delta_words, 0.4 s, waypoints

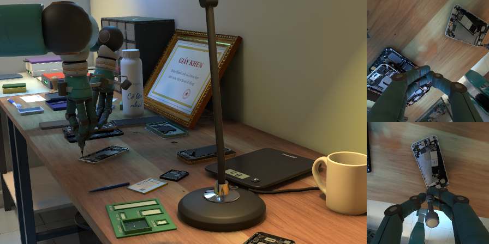R -258 326 1186, 0 100 0, 65 -1 -76, 4, tips 0 -11 145, 12 10 146, -12 11 146. L -250 339 1356, -20 95 -24, -34 -29 -89, 0, tips 0 5 145, 12 -3 147, -12 -5 146. Base. Camera 391, -1 25 97, 100 2 0

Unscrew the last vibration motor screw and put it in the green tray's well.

R down 2 ccw 4 close 4t500521489i500485493m500482492 L right 0t500498500i500502499m500501499 B500500500
